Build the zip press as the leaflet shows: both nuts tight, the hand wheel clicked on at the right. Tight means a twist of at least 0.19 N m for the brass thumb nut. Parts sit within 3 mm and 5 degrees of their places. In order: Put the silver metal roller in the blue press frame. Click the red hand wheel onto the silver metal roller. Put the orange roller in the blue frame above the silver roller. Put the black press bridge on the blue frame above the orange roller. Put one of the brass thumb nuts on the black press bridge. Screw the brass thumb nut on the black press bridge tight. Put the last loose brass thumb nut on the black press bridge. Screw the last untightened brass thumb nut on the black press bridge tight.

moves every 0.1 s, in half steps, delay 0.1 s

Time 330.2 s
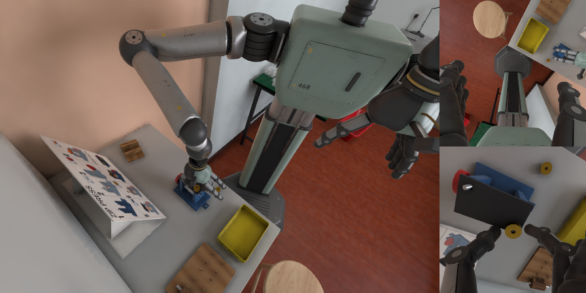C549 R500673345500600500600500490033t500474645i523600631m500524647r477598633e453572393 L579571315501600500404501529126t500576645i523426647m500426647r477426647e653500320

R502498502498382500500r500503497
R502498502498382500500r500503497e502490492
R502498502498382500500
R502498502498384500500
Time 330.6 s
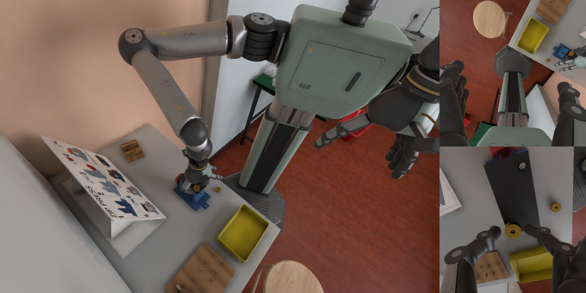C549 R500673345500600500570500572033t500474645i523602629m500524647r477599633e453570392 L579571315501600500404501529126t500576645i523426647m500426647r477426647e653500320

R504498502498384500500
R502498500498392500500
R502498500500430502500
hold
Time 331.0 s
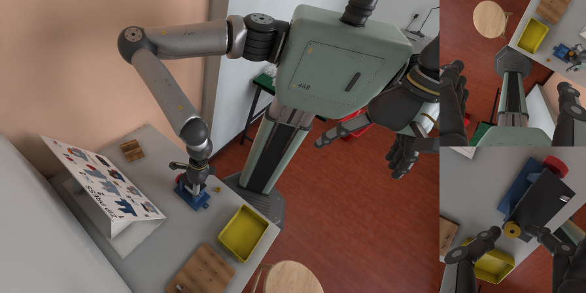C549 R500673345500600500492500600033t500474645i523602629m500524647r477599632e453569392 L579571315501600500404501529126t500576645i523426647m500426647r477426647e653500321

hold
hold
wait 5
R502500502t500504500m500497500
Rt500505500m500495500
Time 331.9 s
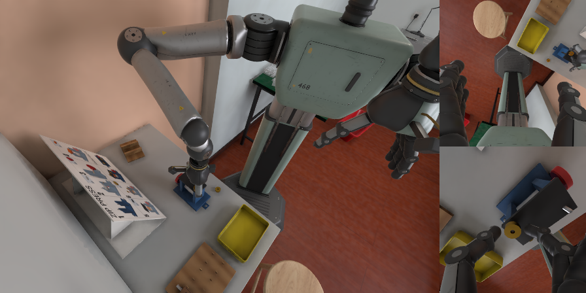C549 R500673345499600500481500598033t500474645i523602629m500524647r477599632e453569391 L579571315501600500404501529126t500576645i523426647m500426647r477426647e653500320

R504500502500502500500t500505500
Rt500505500m500495500
R502498500498502500500t500505500m500495500
R502498500498510500500t500504499m500495499r500503497
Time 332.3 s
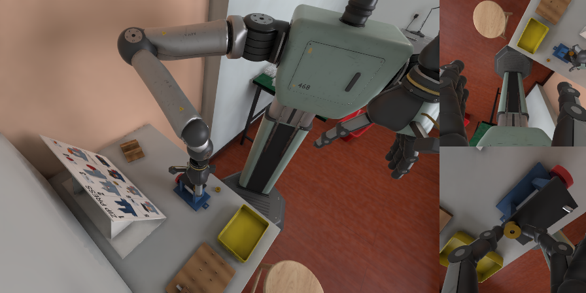C549 R500674345500600500482499598024t500478645i523602629m500520647r477599632e453569391 L579571315501600500404501529126t500576645i523426647m500426647r477426647e653500320

R502500502500552500500t500509496i500497503m500486494r500501499e502500496
R502500502502594500500t500514494i500494505m500478490r500497502
R502498500502612500500i500494505r500495504
R502496502500616500500i500494505r500495504e502504500
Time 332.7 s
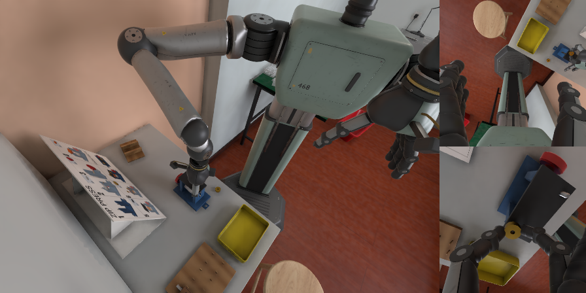C549 R500674345500600500519500598018t500481644i523600631m500517646r477597634e453569391 L579571315501600500404501529126t500576645i523426647m500426647r477426647e653500321

R502496502500616500500t500514494i500494505m500478490r500496503
R502498502502618500500i500494505
R502496502502618500500i500494504
R502496502502618502500e500502498
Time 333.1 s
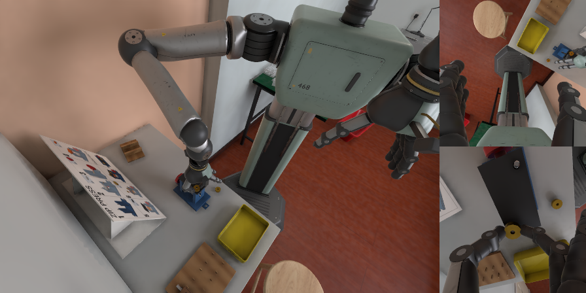C549 R500674345500600500588500548017t500482644i523593637m500517646r477591639e453571392 L579571315501600500404501529126t500576645i523426647m500426647r477426647e653500321

R502496502500616502500
R502496502500618500500
R502496502500618500500i500503498r500499501
R502496502502616500500e500504500
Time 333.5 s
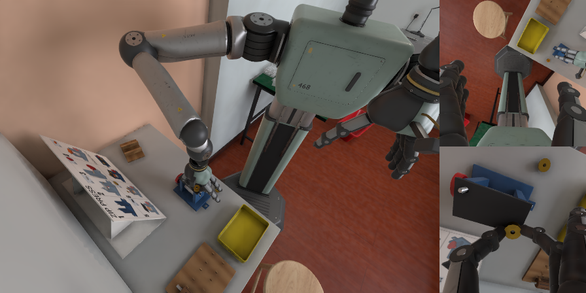C549 R500674345500600500593500462017t500482644i523585642m500517646r477590639e453572393 L579571315501600500404501529126t500576645i523426647m500426647r477426647e653499320

R502496502502618500500
R502496502500618500500
R502496502500618502500e500502500
R502496502502616500500
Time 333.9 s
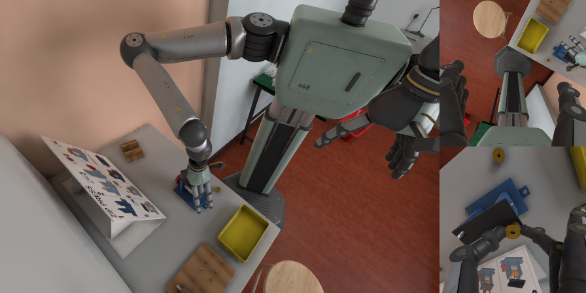C549 R500674345501600500530500404017t500482644i523585642m500517646r477589640e453574394 L579571315501600500404501529126t500576645i523426647m500426647r477426647e653500320

R502496500502616500500
R502496500500610500500
R502496500500570502500
hold
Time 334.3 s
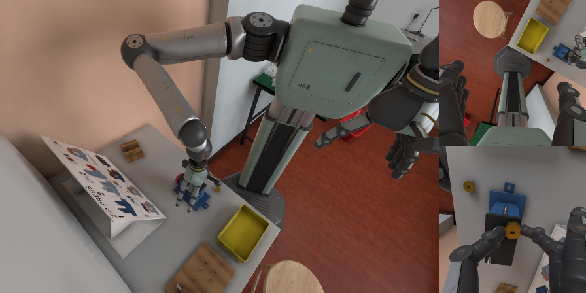C549 R500674345501600500447500415017t500481644i523586642m500516646r477589640e453575395 L579571315501600500404501529126t500576645i523426647m500426647r477426647e653499320

hold
hold
Rt500508497i500502499m500488496
R502496502500498500500t500501500i500501500m500499500
R502496502500496500500t500499500m500501500
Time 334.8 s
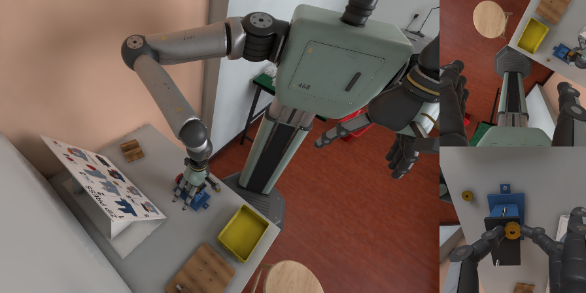C549 R500674345500600500438500421018t500481644i523586642m500516646r477589640e453575394 L579571315501600500404501529126t500576645i523426647m500426647r477426647e653499320

R502496502500488500500e500494496
R502498502498448500500t500499499m500501499
R504498502498406500500i500502499m500501500r500501499
R502498502500388500500t500496500i500503498m500504500r500502499e502494492
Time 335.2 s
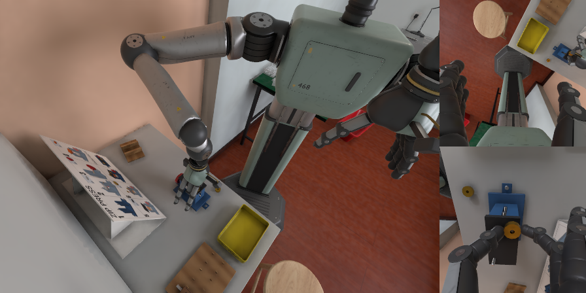C549 R500674345500600500454500411022t500479645i523585643m500518646r477589640e453574395 L579571315501600500404501529126t500576645i523426647m500426647r477426647e653500320

R502498502500382500500t500496500m500504500
R502498502500382500500t500497500i500504498r500503498
R502498502500384500500i500509494r500507495e500490492
R502498500498382500500t500499500i500508494r500507494
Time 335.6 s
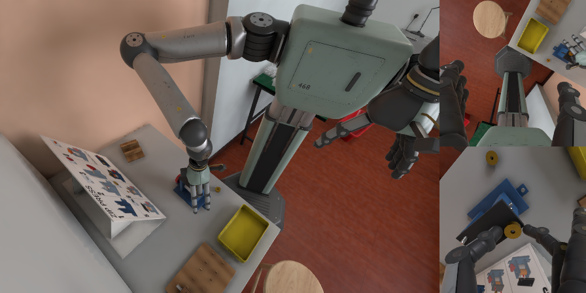C549 R500674345500600500527500404028t500476644i523587641m500522646r477591639e453573394 L579571315501600500404501529126t500576645i523426647m500426647r477426647e653500320

R502498500498382500500i500505496m500501501r500507495
R502498502500382500500i500509493r500507494
R502498502500384500500i500509492
R504498502498382500500e502490492
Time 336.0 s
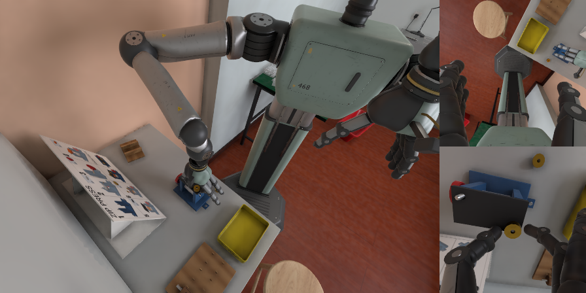C549 R500674345500600500596500471031t500475644i523593637m500524647r477599632e453572393 L579571315501600500404501529126t500576645i523426647m500426647r477426647e653500321

R504498502498382500500i500507494
R502498500498384500500i500505495r500501499
R502500502500382500500i500503497
R502498502500382500500i500502498e502494492
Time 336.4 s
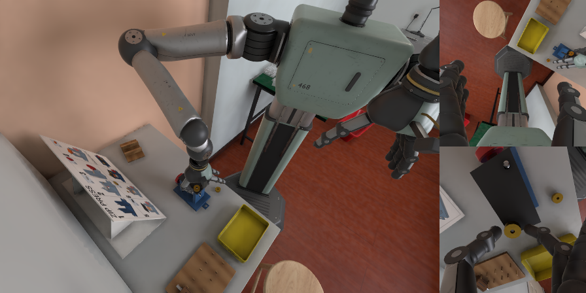C549 R500674345500600500583500556031t500475644i523601631m500524647r477602630e453570392 L579571315501600500404501529126t500576645i523426647m500426647r477426647e653499320

R502498502498384500500
R502498502498382500500
R502498502498390500500e502492494
R504498500498432500500
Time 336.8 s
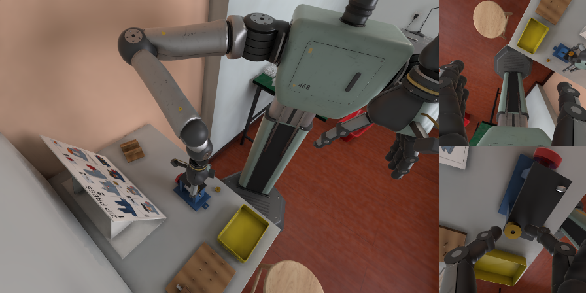C549 R500674345500600500509500600031t500475644i523603629m500524647r477602629e453570392 L579571315501600500404501529126t500576645i523426647m500426647r477426647e653500320

R504498500500476500500
R502498502
hold
Rt500501501m500498500
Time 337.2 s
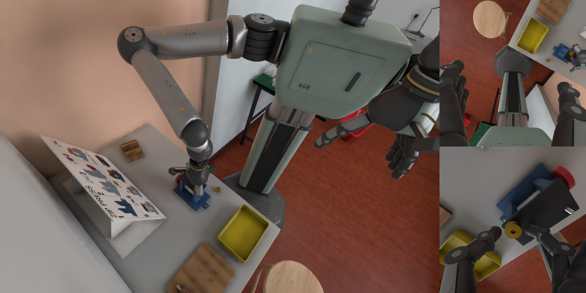C549 R500674345500600500478500598031t500475644i523603629m500524647r477602629e453569391 L579571315501600500404501529126t500576645i523426647m500426647r477426647e653500321

Rt500504501m500494500
R502498502500502500500
Rt500505500m500494500
R500498502500502500500m500498500
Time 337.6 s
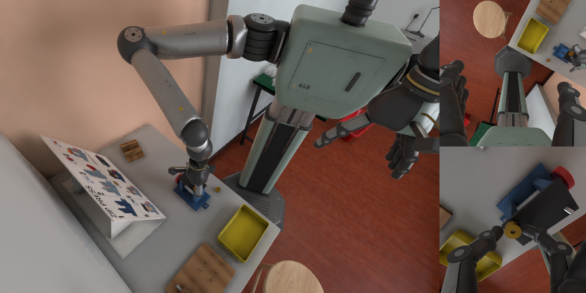C549 R500674345500600500479500598024t500478645i523603629m500519647r477602629e453568391 L579571315501600500404501529126t500576645i523426647m500426647r477426647e653500320

R500498502498504502500t500506498i500498502m500491497r500498501
R500498502498512502500t500511496i500494505m500483493r500494505
R502498502500550500500t500513495m500479491r500494505
R502498500502592500500i500494505r500494505
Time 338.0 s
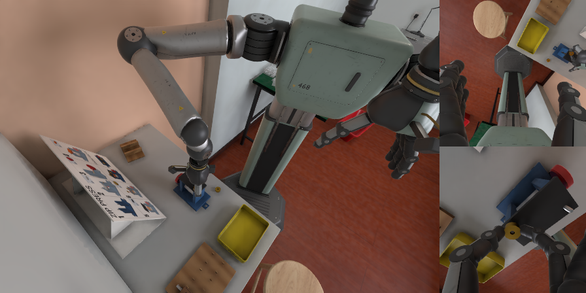C549 R500674345500600500484500599019t500480645i523601631m500517646r477600631e453569392 L579571315501600500404501529126t500576645i523426647m500426647r477426647e653500320

R502496500502612500500t500513495i500494505m500480492r500494505
R502496500500616500500i500494505r500493505e500500500
R500496500500618500500i500493505r500493504
R502496500500618500500r500493504
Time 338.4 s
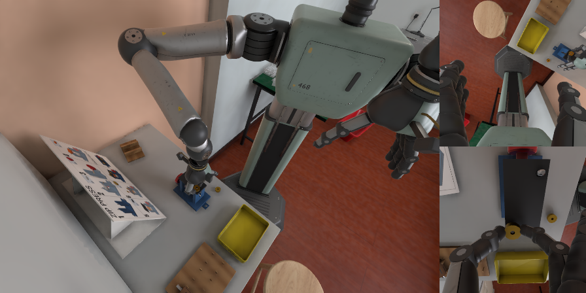C549 R500674345500600500566500575018t500481644i523593637m500517646r477592638e453570392 L579571315501600500404501529126t500576645i523426647m500426647r477426647e653499320

R502496500502618502500m500480492r500493504
R500496500502618502500t500511496i500497502m500481492r500493504
R500496500500616500500i500497502r500493504e500502502
R500496500500618500500t500510496r500494503
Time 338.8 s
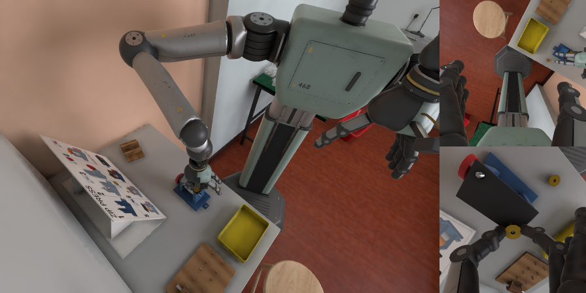C549 R500674345500600501600500497018t500482644i523588640m500517647r477583642e453572393 L579571315501600500404501529126t500576645i523426647m500426647r477426647e653499320

R500496500500618500500m500482493r500495502
R500496500500618500500
R500496500502616502500e498498498
R500496500502618502500
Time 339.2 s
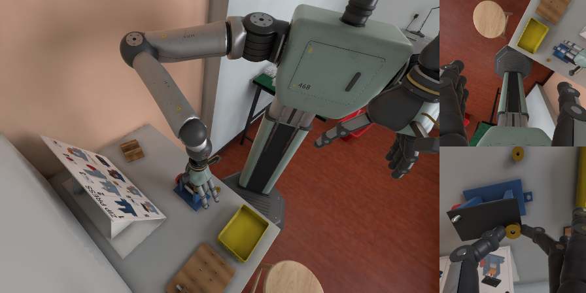C549 R500674345501600500560499420018t500482644i523586642m500517647r477578645e453573394 L579571315501600500404501529126t500576645i523426647m500426647r477426647e653500320

R500496500500618502500
R500496502500618500500
R498496502500616500500
R498496502502610500500e500500500
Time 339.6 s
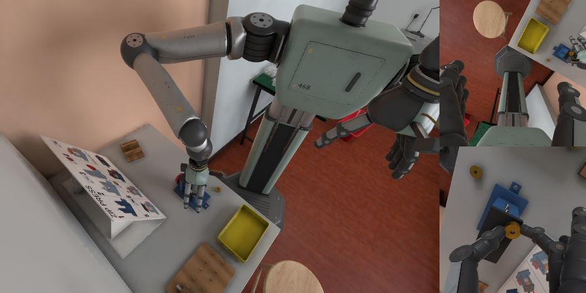C549 R500674345501600500477500403018t500481644i523586642m500517647r477577645e453574394 L579571315501600500404500528126t500576645i523426647m500426647r477426647e653500321

R500496502502568500500
R500496502500524502500
hold
hold
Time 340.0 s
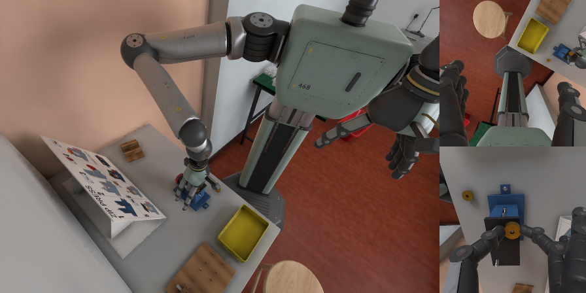C549 R500674345500600500439500421018t500481645i523586642m500516646r477577645e453574395 L579571315501600500404501529126t500576645i523426647m500426647r477426647e653499320

R500496502500498500500t500508497m500488495
R500496502500496500500t500503499m500496498
R500496502500494500500t500499500m500501500
R500496502500486500500
R500496502500448500500t500499500m500501500
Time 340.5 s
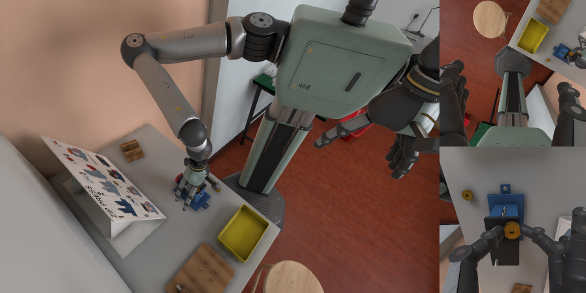C549 R500674345500600500441500420020t500479645i523586642m500517647r477577645e453574395 L579571315501600500404501529126t500576645i523426647m500426647r477426647e653499320

R502498502500406500500m500501500
R502498502498386500500t500497500m500503500
R504498502498382500500t500495500i500505496m500506500r500508496e502492492
R504498502500382500500i500509494m500506500r500514492
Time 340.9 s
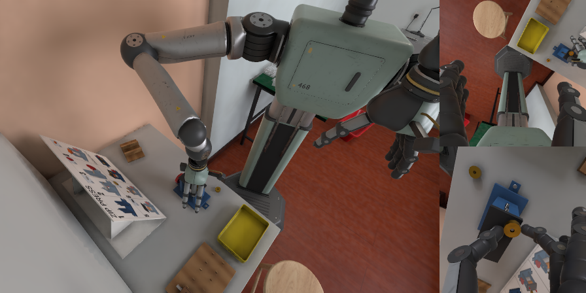C549 R499674345501600500496500400024t500478645i523586642m500519647r477577645e453574395 L579571315501600500404501529126t500576645i523426647m500426647r477426647e653500320

R502498502500384500500t500498500i500510493m500504500r500514492
R502500502498382500500i500510492m500501500r500516490
R502498502498382500500r500512492e502490492
R502498502500382500500i500507494r500509493
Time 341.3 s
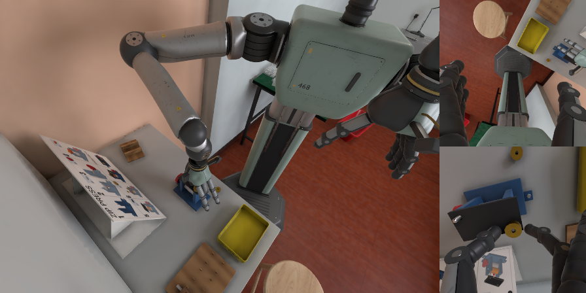C549 R500674345501600500575500434033t500474645i523596635m500525647r477593637e453573394 L579571315501600500404500529126t500576645i523426647m500426647r477426647e653500321

R502498500498382500500i500508493
R502500502498382500500r500503497
R502498502498384500500i500504496e502494494
R502498502498384500500
